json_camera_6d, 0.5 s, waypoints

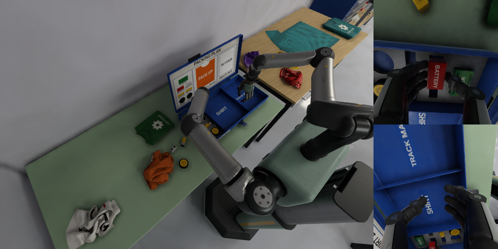R 394 -197 1193, -2 53 85, 53 72 -44, 34, tips 0 -27 145, 23 25 147, 0 25 147, -23 25 147. L 57 -16 1179, -3 52 85, -66 -65 37, 29, tips 0 25 145, 23 -22 147, 0 -22 146, -23 -23 146. Base. Camera 1053, 3 -52 -85
{"right": {"position": [0.394, -0.197, 1.193], "rotation": [0.847, -0.443, 0.293, 0.531, 0.725, -0.439], "gripper": 0.034, "thumb": [0.000, -0.027, 0.145], "index": [0.023, 0.025, 0.147], "middle": [0.000, 0.025, 0.147], "ring": [-0.023, 0.025, 0.147]}, "left": {"position": [0.057, -0.016, 1.179], "rotation": [-0.752, 0.550, -0.362, -0.658, -0.654, 0.373], "gripper": 0.029, "thumb": [0.000, 0.025, 0.145], "index": [0.023, -0.022, 0.147], "middle": [0.000, -0.022, 0.146], "ring": [-0.023, -0.023, 0.146]}, "base": [0.000, 0.000, 0.000]}

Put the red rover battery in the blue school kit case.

{"right": {"position": [0.394, -0.197, 1.193], "rotation": [0.847, -0.443, 0.294, 0.531, 0.725, -0.439], "gripper": 0.034, "thumb": [0.000, -0.026, 0.145], "index": [0.023, 0.025, 0.147], "middle": [0.000, 0.024, 0.146], "ring": [-0.023, 0.024, 0.147]}, "left": {"position": [0.056, -0.012, 1.186], "rotation": [-0.753, 0.551, -0.359, -0.657, -0.655, 0.373], "gripper": 0.016, "thumb": [0.000, 0.015, 0.142], "index": [0.023, -0.016, 0.145], "middle": [0.000, -0.016, 0.145], "ring": [-0.023, -0.018, 0.145]}, "base": [0.000, 0.000, 0.000]}
